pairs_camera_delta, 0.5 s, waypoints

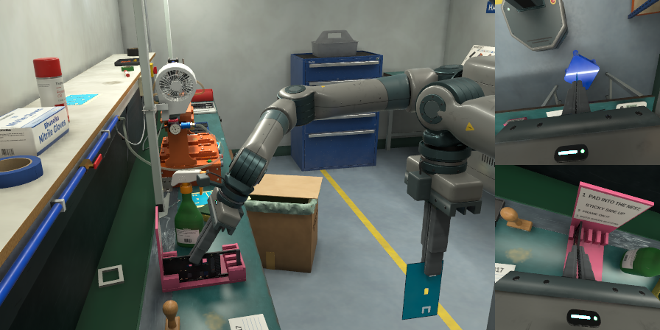R -125 220 1073, -49 83 28, -19 -41 89, 5. L 292 160 709, 4 94 33, 15 32 -93, 0. Base. Camera 632, -3 -94 -33

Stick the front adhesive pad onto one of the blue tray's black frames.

R: position x=+0 y=+1 z=+1 rotation rx=+0.1 ry=+0.0 rz=-0.1 grip=+13 | L: position x=+0 y=+0 z=+0 grip=-1 | base forward=+0 left=+0 turn_left=+0.0
